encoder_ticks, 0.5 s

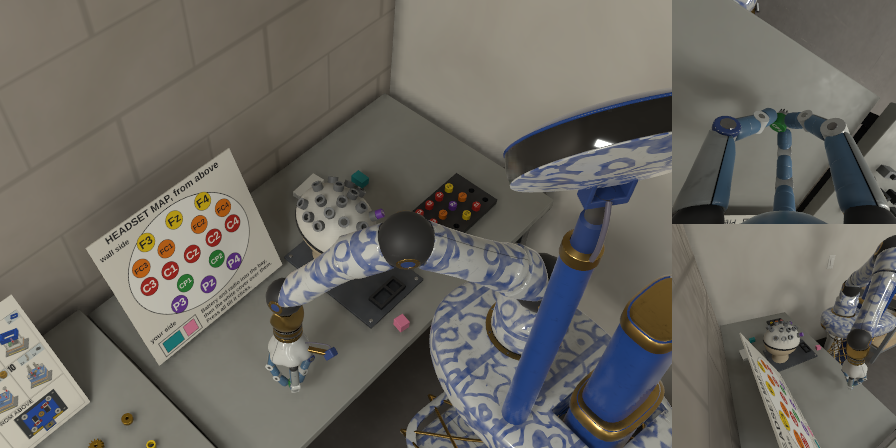R joints -64 48 -15 97 38 43 -72, 306 422 804, -20 13 -97, -8 99 15, 14, tips 0 -18 147, 8 5 144, -15 9 147. Torso joints 527. Base. Camera -359 807 2331, 49 -37 -79, -61 -79 -1
1322,2596,1877,3156,2480,2539,1233,14,0,-18,147,8,5,144,-15,9,147,527,0,0,2048

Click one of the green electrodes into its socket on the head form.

1050,2616,1699,3195,2335,2436,1485,0,0,-10,144,8,5,144,-8,-1,142,527,0,0,2048
